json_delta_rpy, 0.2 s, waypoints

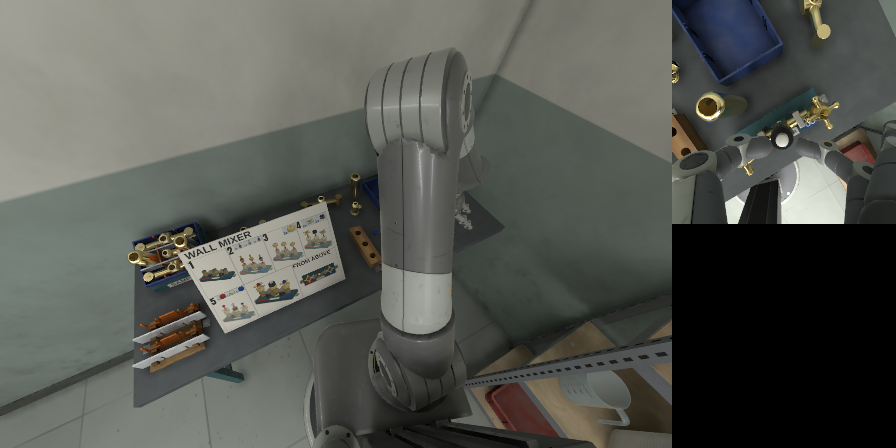R 498 -250 144, 22 -8 -97, -26 -97 2, 28, tips 0 -27 157, 30 124 158, 0 24 161, -30 124 158. Camera 13 147 820, 59 -8 -80, -13 -99 0

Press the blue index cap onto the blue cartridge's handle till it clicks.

{"arm": {"position": {"x": 1.8, "y": 11.9, "z": 22.9}, "rotation": {"roll": -0.6, "pitch": -0.3, "yaw": 0.4}, "thumb": {"thumb_x": 0.0, "thumb_y": 0.4, "thumb_z": 1.0}, "index": {"index_x": 0.0, "index_y": 0.3, "index_z": -0.3}, "middle": {"middle_x": 0.0, "middle_y": 0.1, "middle_z": -0.1}, "ring": {"ring_x": 0.0, "ring_y": 0.4, "ring_z": -0.4}}}
